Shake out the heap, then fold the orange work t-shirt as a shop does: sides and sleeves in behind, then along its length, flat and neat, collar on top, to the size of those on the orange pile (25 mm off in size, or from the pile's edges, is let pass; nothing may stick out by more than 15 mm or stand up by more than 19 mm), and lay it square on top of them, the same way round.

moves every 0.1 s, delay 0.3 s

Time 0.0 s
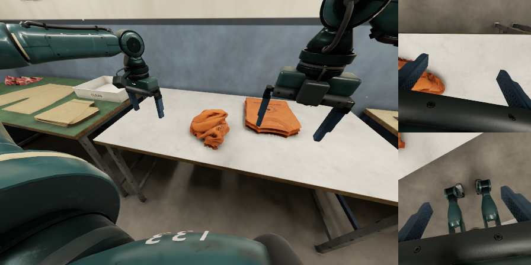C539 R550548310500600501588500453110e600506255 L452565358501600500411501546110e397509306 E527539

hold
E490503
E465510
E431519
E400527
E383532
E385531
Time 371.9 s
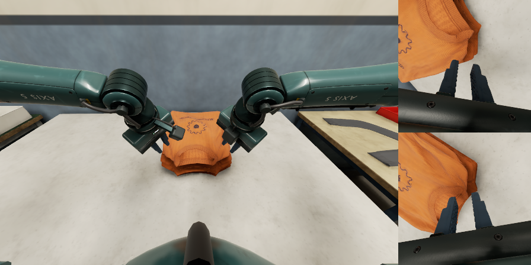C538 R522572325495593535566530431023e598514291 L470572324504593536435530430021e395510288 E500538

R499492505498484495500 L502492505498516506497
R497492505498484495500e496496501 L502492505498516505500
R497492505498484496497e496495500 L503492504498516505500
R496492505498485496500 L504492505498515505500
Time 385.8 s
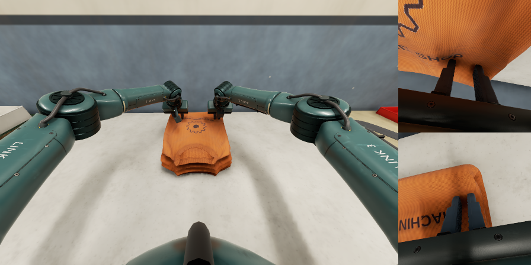C538 R524593402500585552600500500011e562538310 L472593402500585553400500500029e432536310 E500538

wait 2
R500503500 L500503500
R500504500
L500504500
R501505499
L500504501
hold
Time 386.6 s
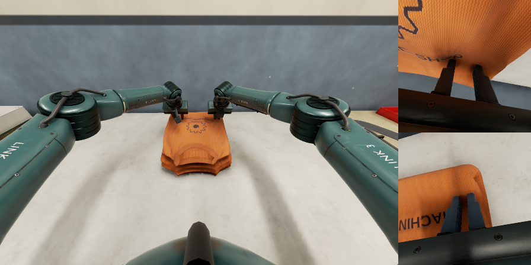C538 R524593403500585552600500500011e562539310 L472593402500585553400500500029e432536310 E500538

R500505500 L500504500
L500504500
R500506500 L500505500
hold
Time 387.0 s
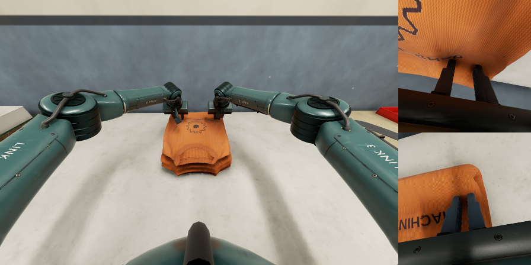C538 R524593403500585553600500500011e562539310 L472594402500585553400500500029e433536311 E500538

hold
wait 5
R501494499 L499492500499500500497
R501482498499499500500 L498480500499500500493
R501472498 L496470501499499500500
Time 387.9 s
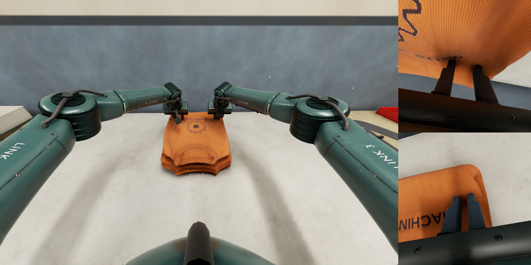C538 R524594403500585553600500500011e562539310 L472594402500585553400500500029e432536311 E500538

R500470498 L495469500499497499500
R500479499 L495478501500493495500
R500492499500500500500 L495491501500489492500
R500498500 L495498501499487490500
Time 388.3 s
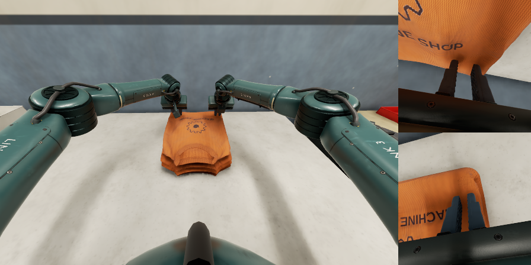C538 R524585402500585552600500501011e563535309 L471585402499585552400500499022e432533310 E500538

R501498500 L494499501499486490500
R501498499 L494499501499486490500
L494499501500486490500
R500499499 L493499501500487490500
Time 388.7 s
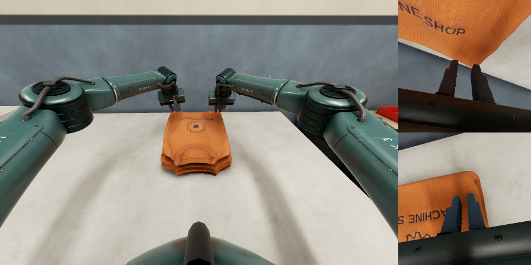C538 R524582401500585552600500501011e564533309 L469581402501586551402512483022e430531309 E500538

L493499501499487490500
L494499501499486490500
R501499500 L493499502499486491497
L492499502500487490500
